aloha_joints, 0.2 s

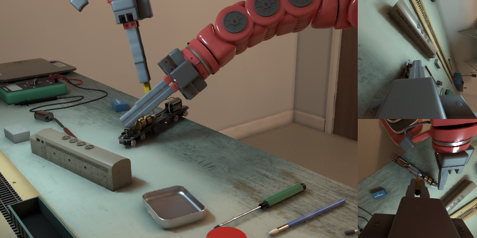R joints 67 30 -35 -5 13 -25 -145, 584 -246 953, -9 22 -97, 61 79 12, 10. L joints -28 9 -10 15 -47 -13 110, 654 -185 899, 79 -23 -57, 44 -44 78, 0. Torso joints 830. Camera 991 447 1140, -54 -78 -32, -82 58 -3
[-0.493, 0.155, -0.168, 0.258, -0.825, -0.219, 1.918, 0.00, 1.168, 0.523, -0.602, -0.092, 0.229, -0.431, -2.533, 0.12, 0.830]

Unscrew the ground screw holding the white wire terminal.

[-0.492, 0.156, -0.168, 0.256, -0.824, -0.219, 1.918, 0.00, 1.166, 0.524, -0.601, -0.090, 0.229, -0.433, -2.532, 0.01, 0.829]
